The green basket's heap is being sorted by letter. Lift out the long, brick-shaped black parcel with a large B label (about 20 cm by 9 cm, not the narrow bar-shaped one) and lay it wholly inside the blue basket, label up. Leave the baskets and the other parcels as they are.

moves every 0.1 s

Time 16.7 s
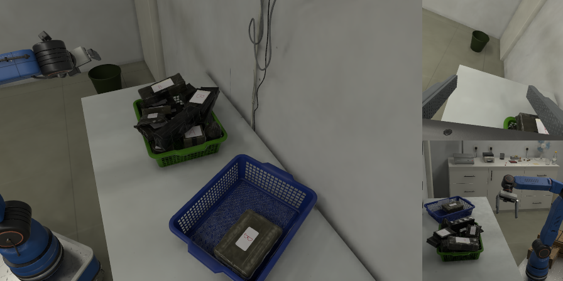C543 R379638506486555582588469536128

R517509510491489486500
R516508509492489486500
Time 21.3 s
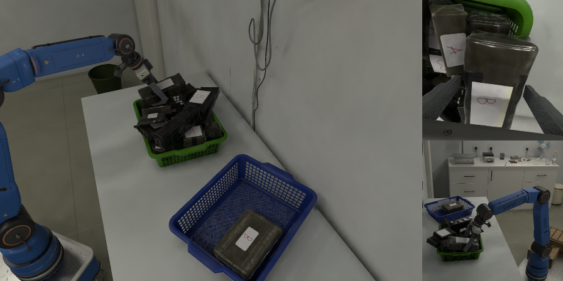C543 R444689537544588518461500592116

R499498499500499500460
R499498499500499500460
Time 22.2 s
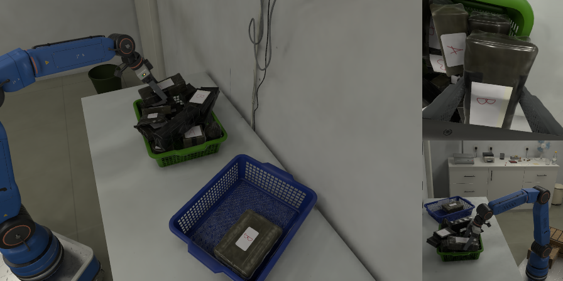C543 R444689537544588519460500592090

hold
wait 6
R498495499
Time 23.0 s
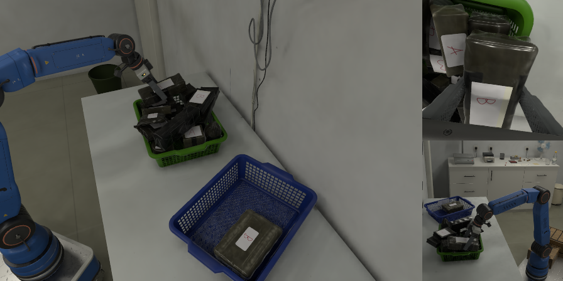C543 R444689537544588518460500592090

hold
hold
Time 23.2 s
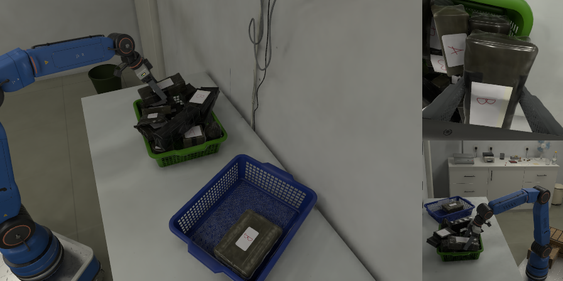C543 R444688537544588518460500592090

hold
R498487499
R498476499
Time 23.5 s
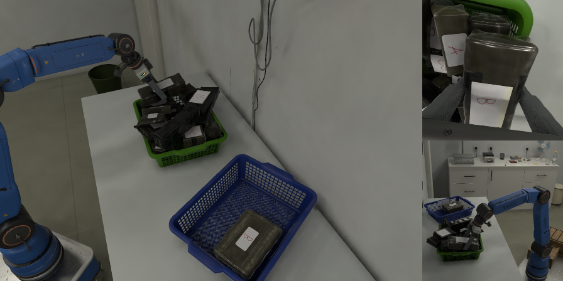C543 R444688537544588518460500592090

R497463498
R498456495
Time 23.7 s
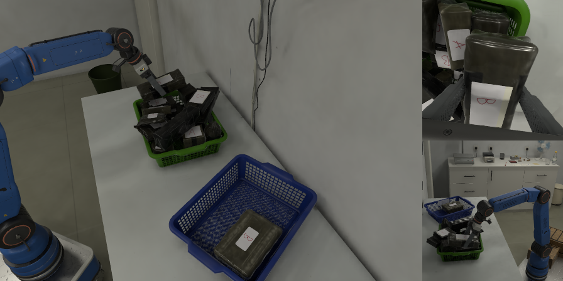C543 R443683537544588518460500592090

R504451485501501500500
R512454473501503500500
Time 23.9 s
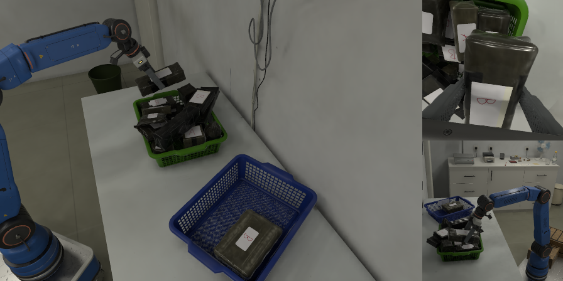C543 R444672534544588518461500592090

R519464461500505500500
R524475453500507500500
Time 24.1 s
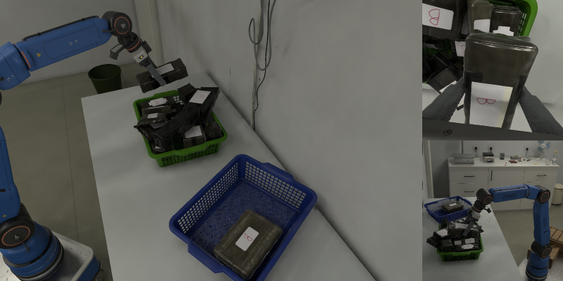C543 R448665527544588517464499593090

R527486449500509501500
R528492448500511502500
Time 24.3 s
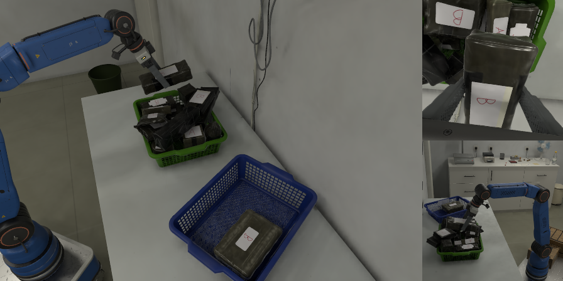C543 R452662520544588516467499595090

R529496448500513502500
R529498448500513502500
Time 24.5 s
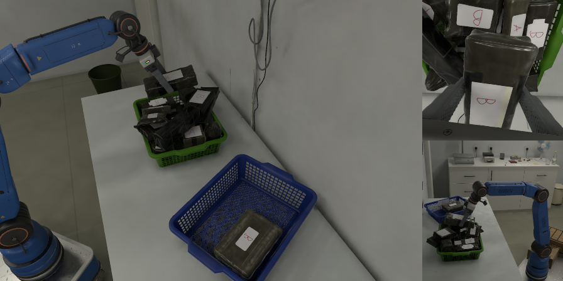C543 R459661507543590512477498597090

R528498448500513501500
R528497448500514501500
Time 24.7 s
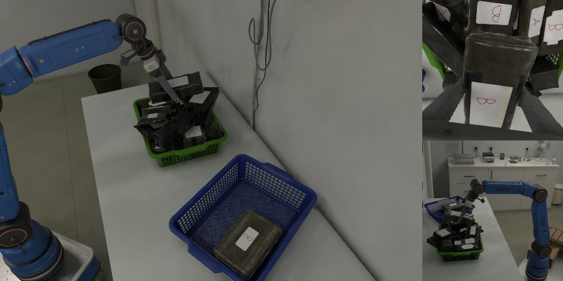C543 R466662497543590508486497599090

R528497447500514502500
R529498447500514502500
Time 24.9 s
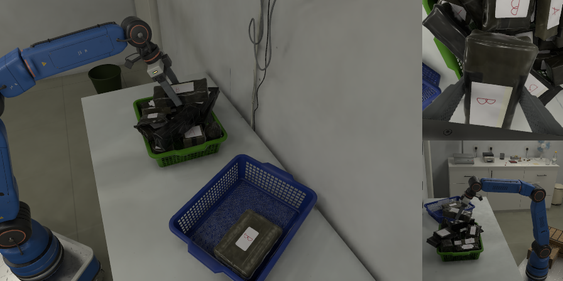C543 R470661489542590505494497600090

R529498447500513502500
R528497448500513502500
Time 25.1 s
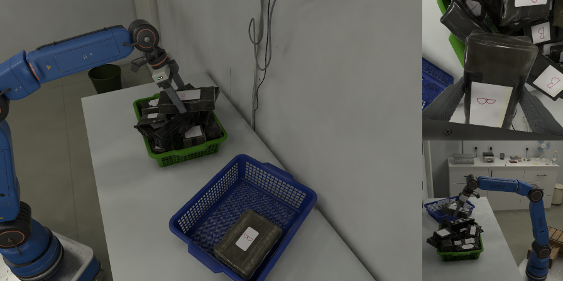C543 R478662476540591501505497600090

R528498448499513502500
R528498448499514502500
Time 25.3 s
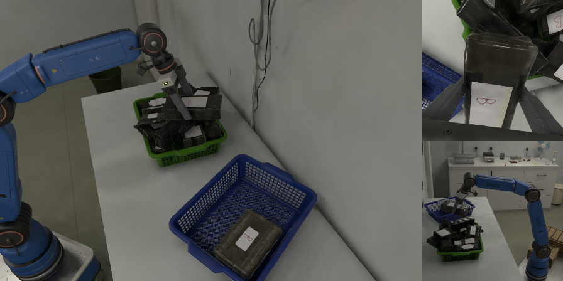C543 R484662466538592498514497599090

R528498448500514502500
R528497448500513502500
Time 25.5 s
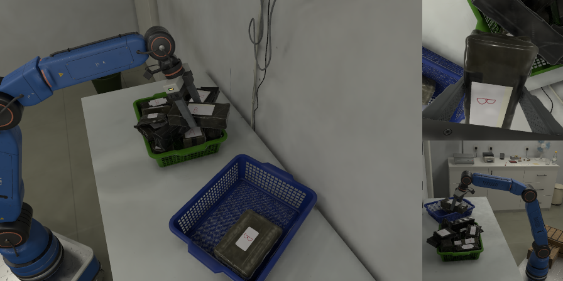C543 R488662458537593495521497598090

R528497448500513501500
R528498448500513501500
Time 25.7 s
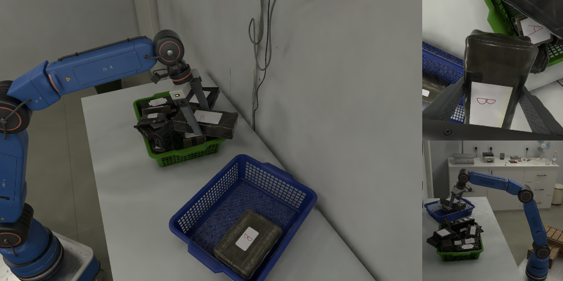C543 R496662445534594491532497595090

R529500449500513502500
R530503451500513502500
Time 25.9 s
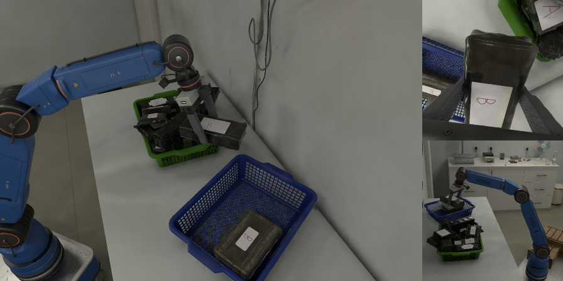C543 R502662435532594489541497591090

R532507453499513502500
R533510455499513502500
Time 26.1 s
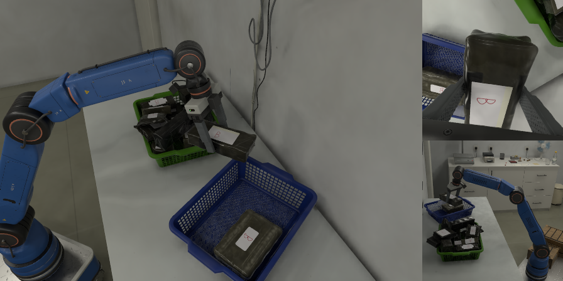C543 R508664425529595486549498587090

R536517458500512502500
R537522463500510501500
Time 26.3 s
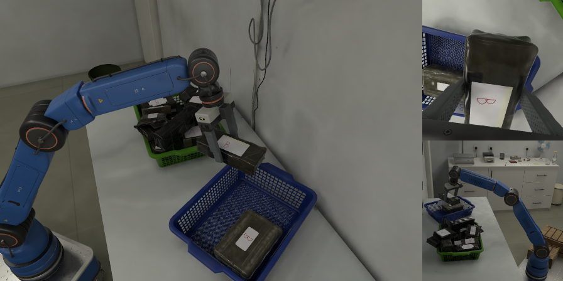C543 R516668417526595484556499583090

R538528471500507501500
R537532479499505500500
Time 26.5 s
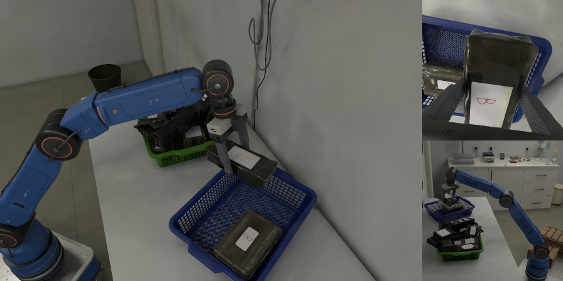C543 R521672412524595483560499580090

R534536489500503500500
R528534496
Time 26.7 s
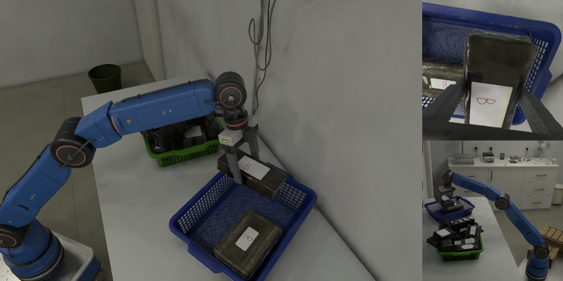C543 R529679408523596482563500578090

R520526500
R513517501
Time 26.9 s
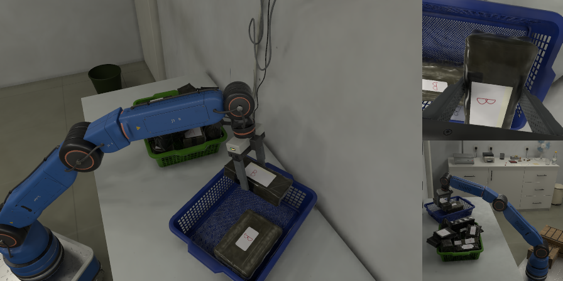C543 R536688408523596482563500578090

R506507501
R501501501
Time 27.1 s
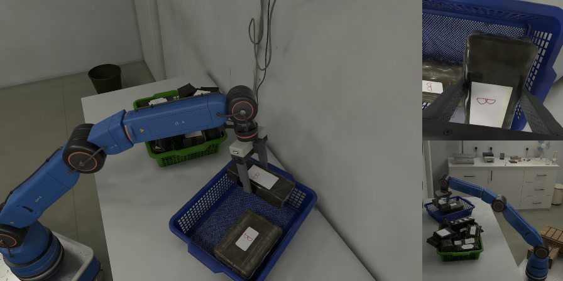C543 R537690408523596482563500578090

hold
hold
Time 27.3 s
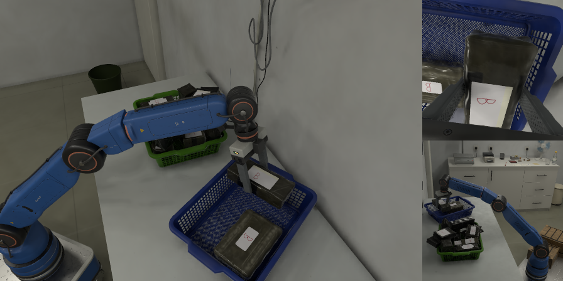C543 R537691408523596482563499578090

hold
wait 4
R500507501
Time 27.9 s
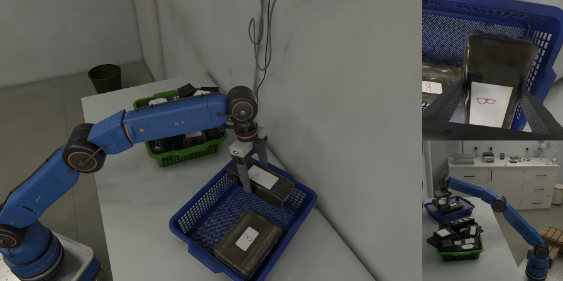C543 R537691408523596482563499578090

R501517502499499500500
R501529503499497500500
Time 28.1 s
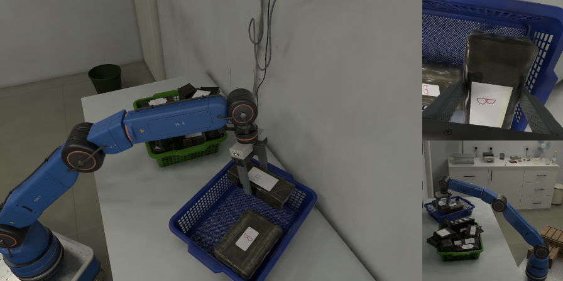C543 R538695409523596482563500578090

R500534502499496499500
R500537501500497499500
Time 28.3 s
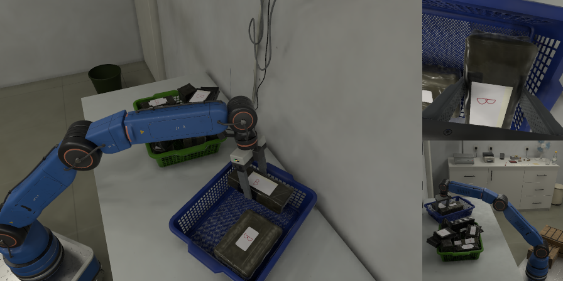C543 R538702409524595482560500580090

R499535500
R499529499
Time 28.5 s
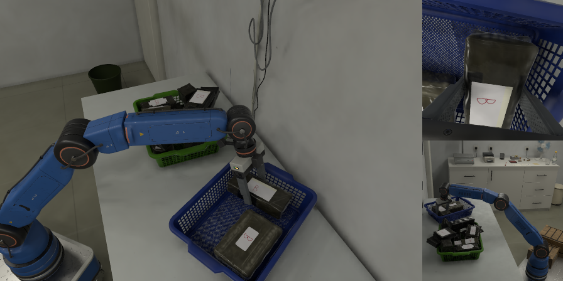C543 R539708409524595482559500580090

R499520499
R499512500
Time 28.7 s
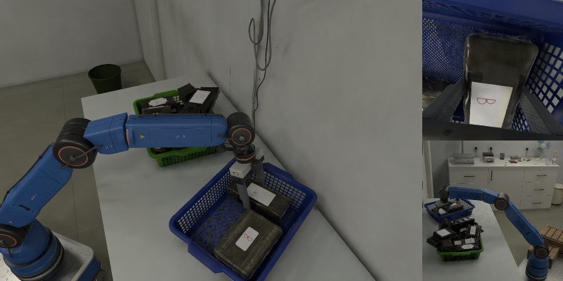C543 R539715409524595482559500580090

R498508500
hold
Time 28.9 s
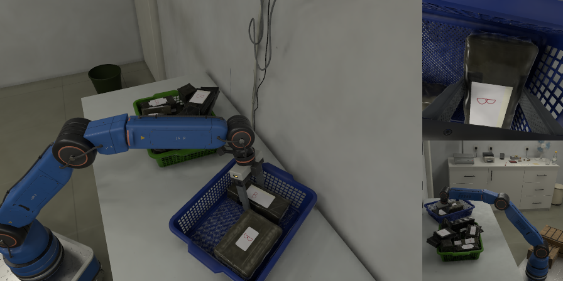C543 R539718410524595482559500580090

hold
hold
hold
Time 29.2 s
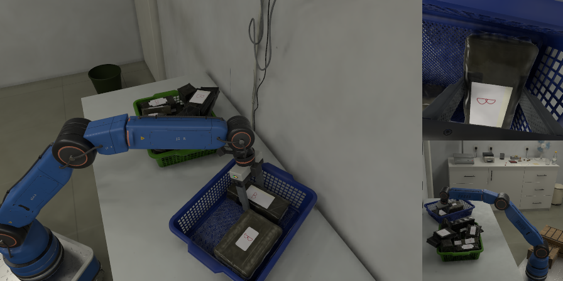C543 R538718410524595482559500581090

hold
R500499499499500500510
hold
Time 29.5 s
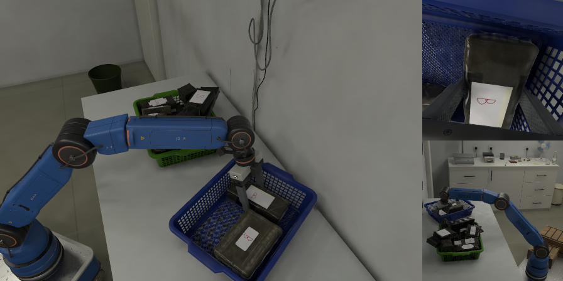C543 R538718409524595482559500580090

hold
hold
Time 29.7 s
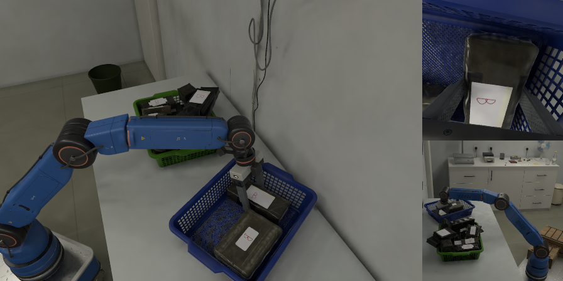C543 R539718409524595482559500580091

hold
hold
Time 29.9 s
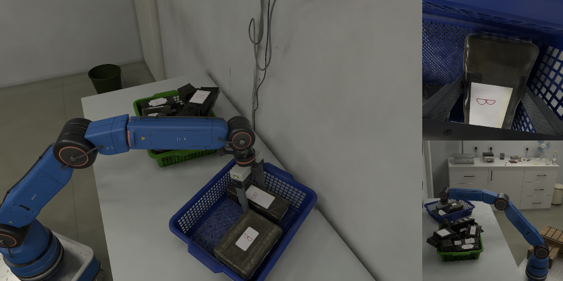C543 R539718409524595482559500580100

R498493500
R497485501
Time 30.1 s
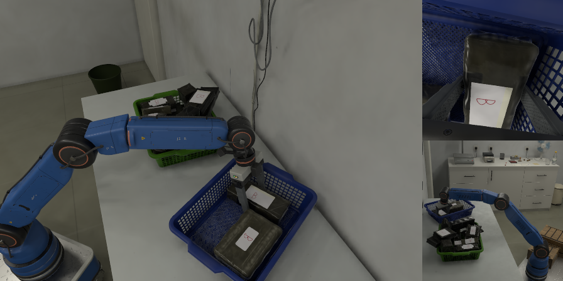C543 R539718409524595482559501580100

R495476503
R494470504
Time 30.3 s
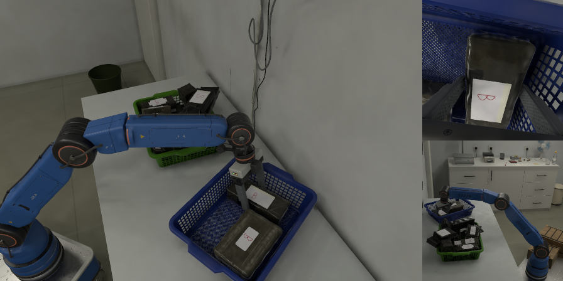C543 R538714410524595482559501580100

R492462505
R490455506
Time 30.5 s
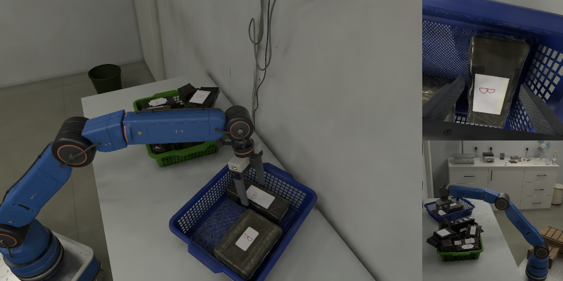C543 R537707411524595482559501580100

R488449508500500500528
R487449509
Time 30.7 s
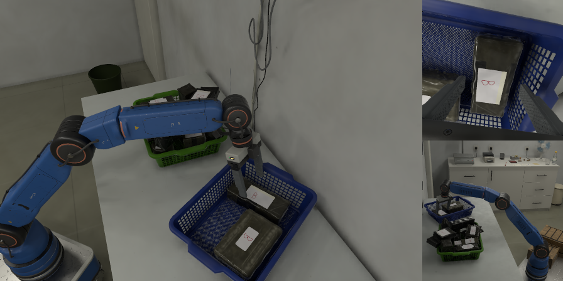C543 R534698413524595482559501580100

R487452509
R487457508
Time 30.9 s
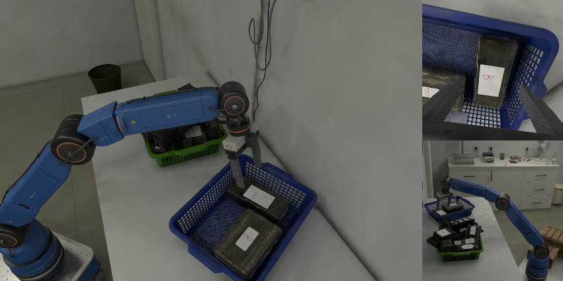C543 R532688415524595482559501580110

R488465507
R491474506
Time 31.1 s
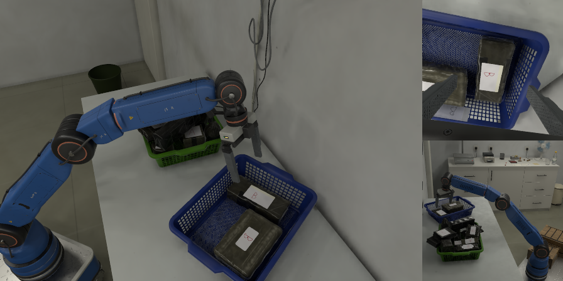C543 R530681416524595482559501580128

R494484504
hold
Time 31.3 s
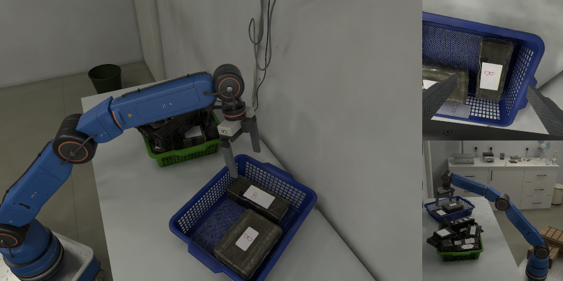C543 R529678417524595482559501580128

R498496499
hold
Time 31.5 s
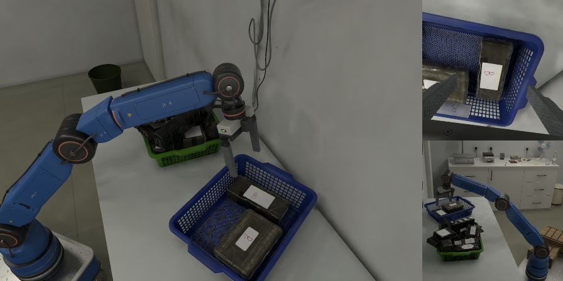C543 R528678417524595482559501580128

hold
hold
